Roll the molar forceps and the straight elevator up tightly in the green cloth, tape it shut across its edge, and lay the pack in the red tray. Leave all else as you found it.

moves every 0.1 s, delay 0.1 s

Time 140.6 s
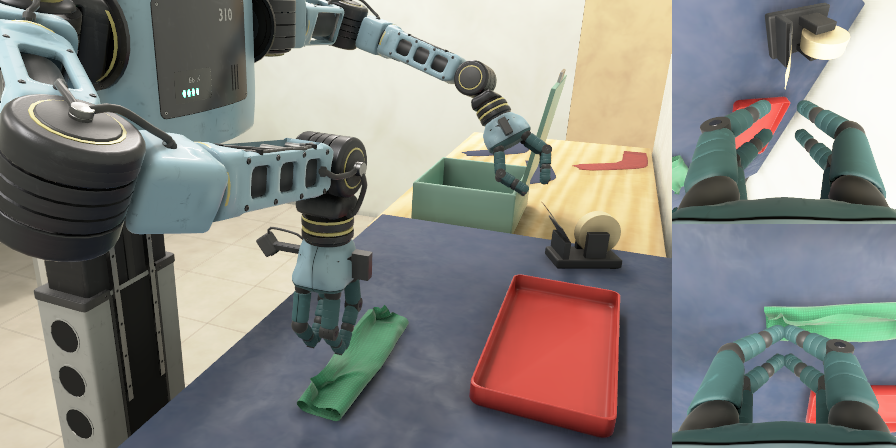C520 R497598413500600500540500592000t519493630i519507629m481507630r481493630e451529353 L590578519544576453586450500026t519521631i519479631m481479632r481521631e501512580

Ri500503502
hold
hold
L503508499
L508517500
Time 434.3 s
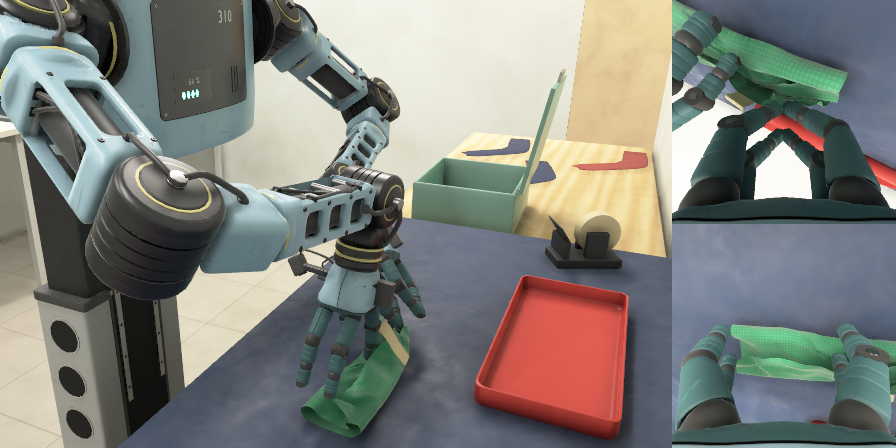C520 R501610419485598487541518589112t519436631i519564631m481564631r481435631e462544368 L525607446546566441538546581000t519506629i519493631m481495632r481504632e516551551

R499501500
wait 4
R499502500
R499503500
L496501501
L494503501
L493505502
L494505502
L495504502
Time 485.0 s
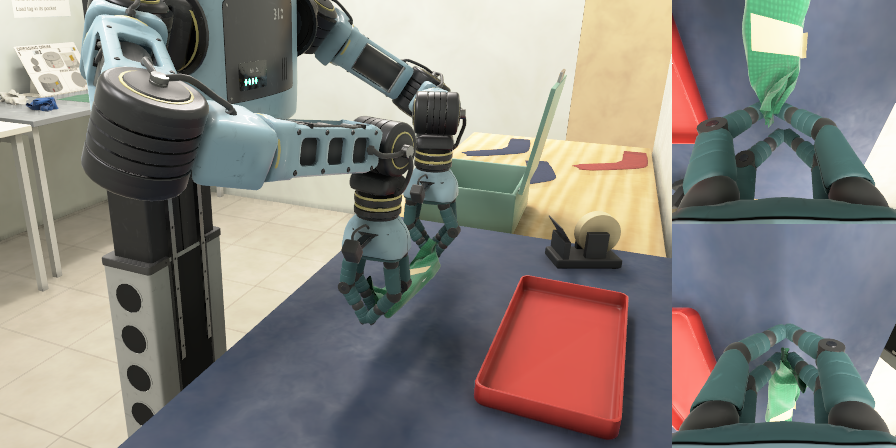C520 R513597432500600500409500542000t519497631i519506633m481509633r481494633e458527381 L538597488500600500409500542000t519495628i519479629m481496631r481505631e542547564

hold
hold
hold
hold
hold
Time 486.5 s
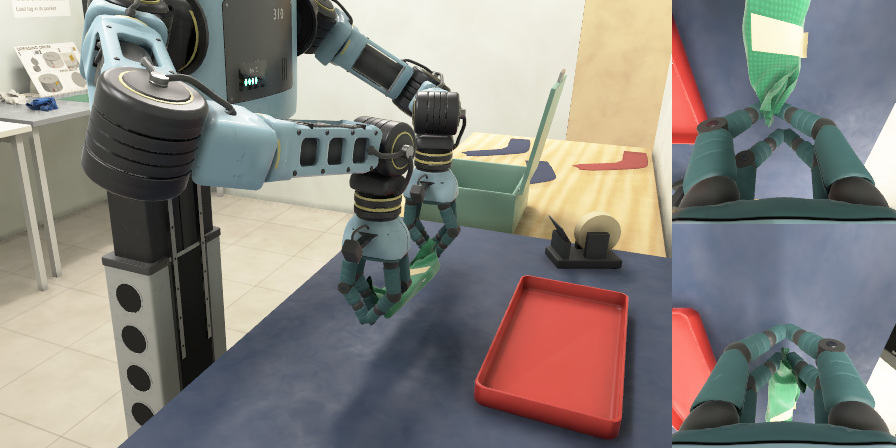C520 R513597432500600500409500542000t519497631i519506633m481509633r481494633e458527381 L538597488500600500409500542000t519495628i519479629m481496631r481505631e542547564

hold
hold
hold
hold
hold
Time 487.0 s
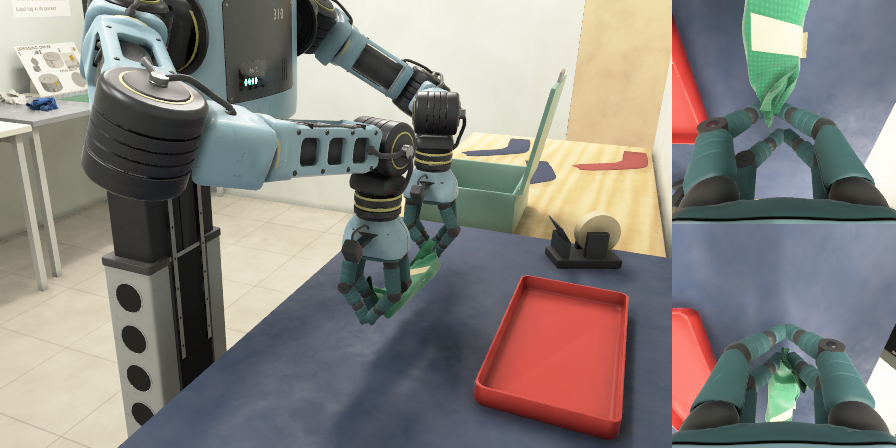C520 R513597432500600500409500542000t519497631i519506633m481509633r481494633e458527381 L538597488500600500409500542000t519495628i519479629m481496631r481505631e542547564

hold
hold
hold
R511499497 L511499497
R523499494 L523499494
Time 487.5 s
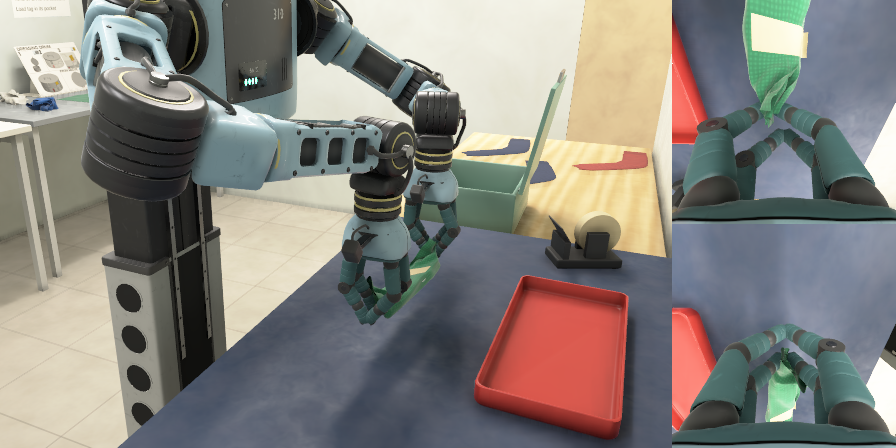C520 R513597432500600500409500542000t519497631i519506633m481509633r481494633e458527382 L539597488500600500409500542000t519495628i519479629m481496631r481505631e542547564

R534499491 L534499491
R539499489 L538499490
R540498489 L540499489
R539498489 L540498489
R539498489 L540498489
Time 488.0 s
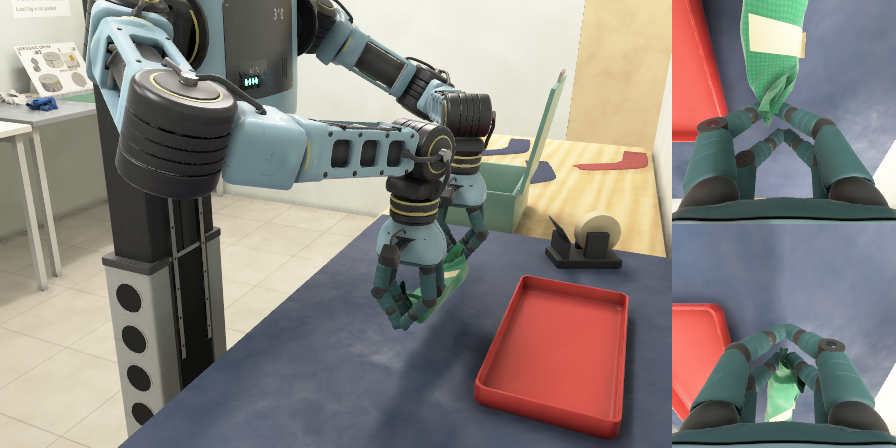C520 R527597428499600500409499542000t519497631i519506633m481509633r481494633e466528385 L552597484500600500409499542000t519495628i519479629m481496631r481505631e544545559

R540498489 L540498489
R540498489 L540498489
R540499489 L540498488
R540499488 L540498488
R540498488 L540498489
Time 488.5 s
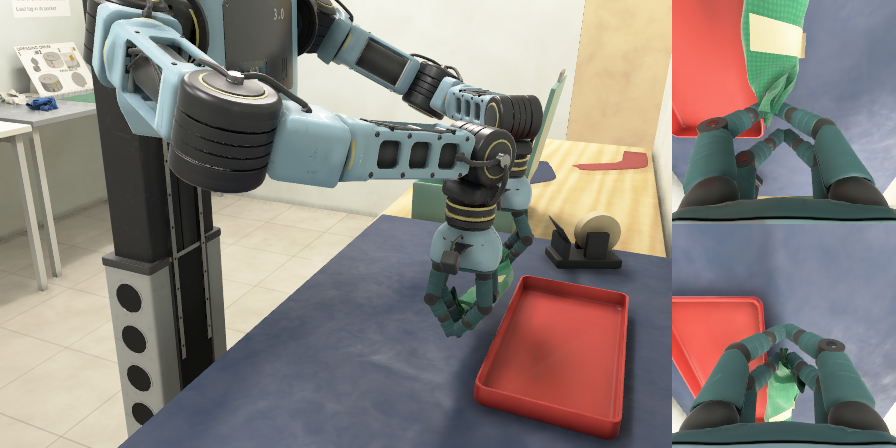C520 R543597423499600500409499542000t519497631i519506633m481509633r481494633e476528392 L569597479499600500409499542000t519495628i519479629m481496631r481505631e546542551

R540498488 L540498489
R539499489 L539499489
R538502489 L537502489
R534506490 L534507490
R526513491 L526513492
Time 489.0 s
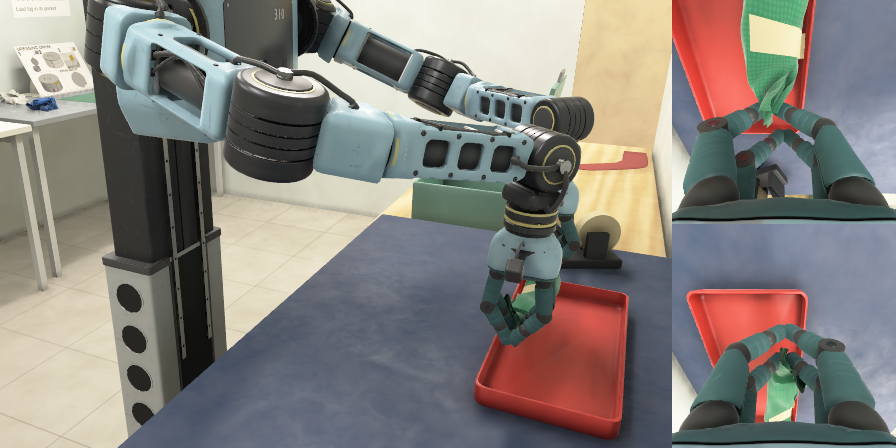C520 R559597419499600501409499542000t519497631i519506633m481509633r481494633e487529402 L585597474499600500409499542000t519495628i519479629m481496631r481505631e546538539

R518518493 L519518494
R510520495 L511519496
R505519498 L505518498
R501517499 L501517499
R499515500 L499515500
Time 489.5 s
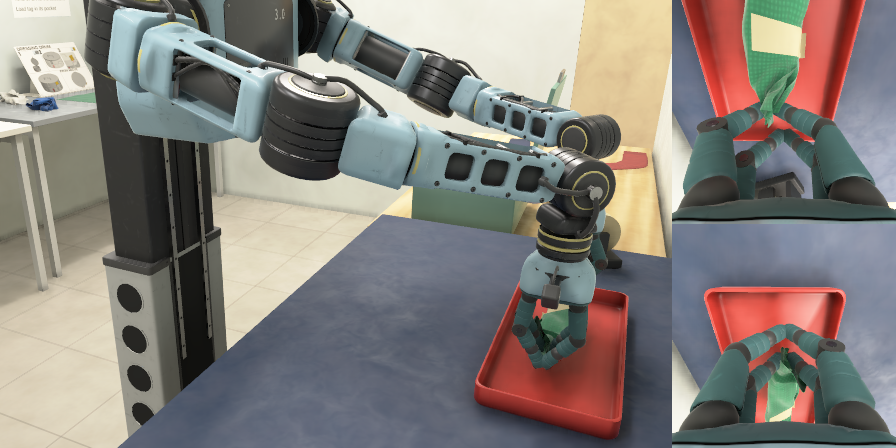C520 R566605416499600500409499542000t519497631i519506633m481509633r481494633e492532411 L592604471500600500409499542000t519495628i519479629m481496631r481505631e544538531

R498510501 L498511501
R498505501 L498505501
hold
hold
hold
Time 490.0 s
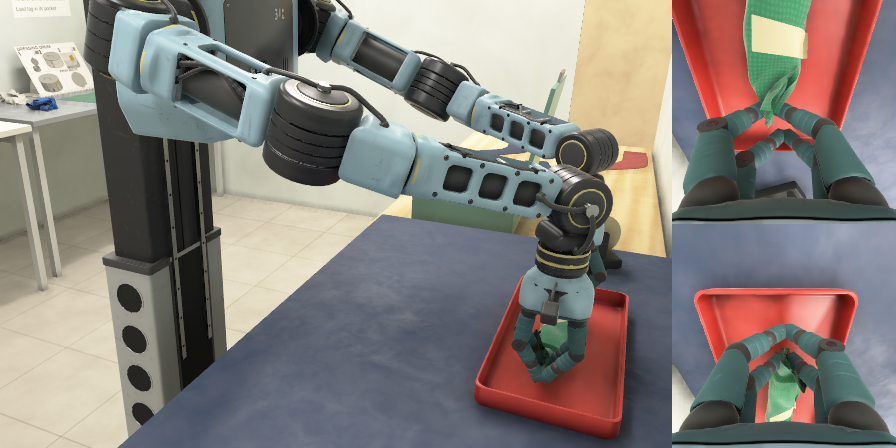C520 R566608416500600500409500542000t519497631i519506633m481509633r481494633e492533412 L592608471500600500409500542000t519495628i519479629m481496631r481505631e543539530

hold
hold
R498498500
L498498502
hold
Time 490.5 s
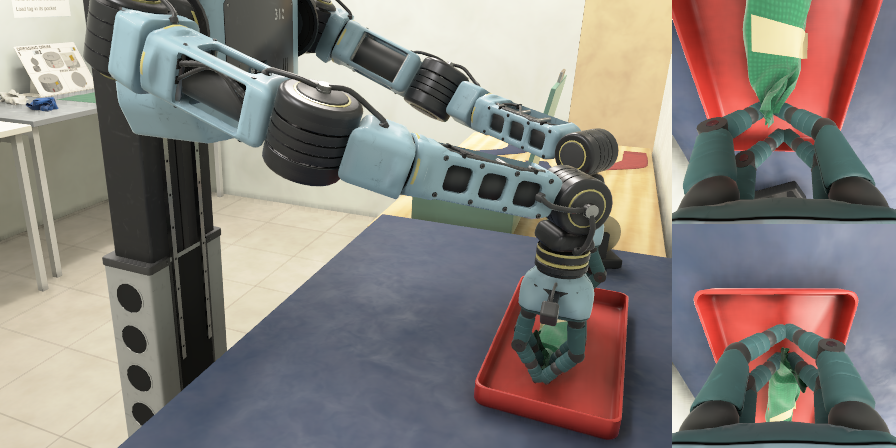C520 R566608416500600500409500542000t519497631i519506633m481509633r481494633e492533412 L592608471500600500409500542000t519495628i519479629m481496631r481505631e543539530

hold
hold
hold
hold
hold
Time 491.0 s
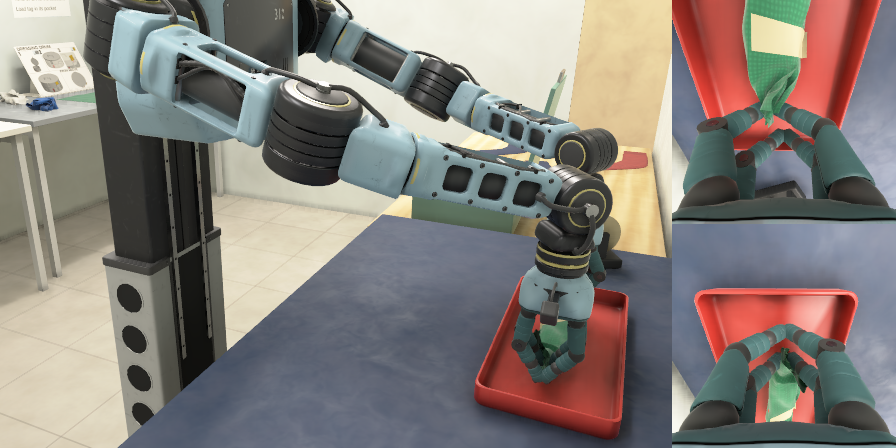C520 R566608416500600500409500542000t519497631i519506633m481509633r481494633e492533412 L592608471500600500409500542000t519495628i519479629m481496631r481505631e544539530

hold
hold
hold
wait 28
R498502501 L498502501
R499505501 L499505501
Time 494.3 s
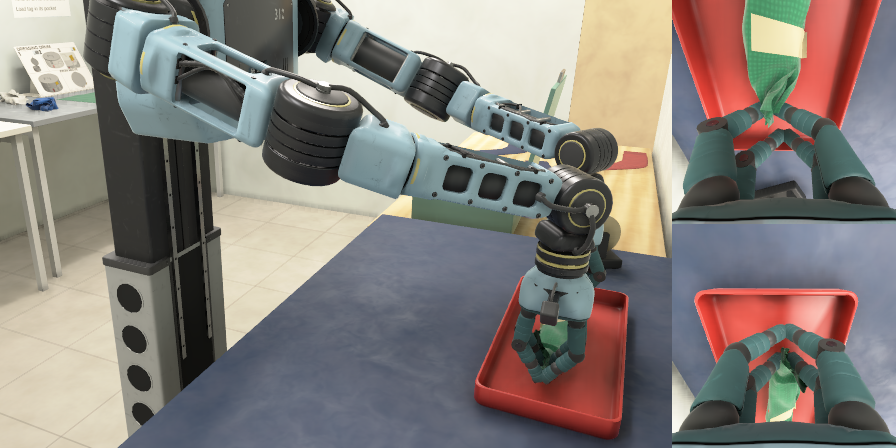C520 R566608416500600500409500542000t519497631i519506633m481509633r481494633e492533412 L592608471500600500409500542000t519495628i519479629m481496631r481505631e544539530

R499508501 L499508501
R499509501 L500509501
R499510500 L500510501
R499509500 L500510501
R499509500 L499510501
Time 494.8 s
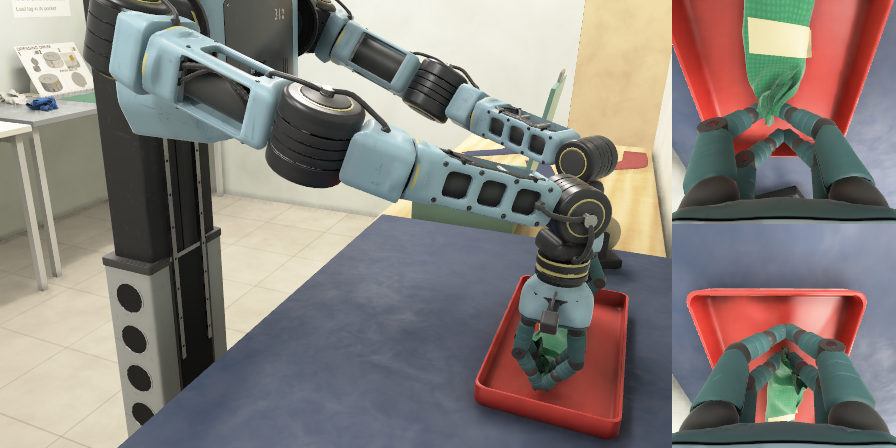C520 R567612416500600500409500542000t519497631i519506633m481509633r481494633e493535415 L593612471500600500409500542000t519495628i519479629m481496631r481505631e542539527

R499508501 L499509501
R499506500 L498506501
hold
hold
hold
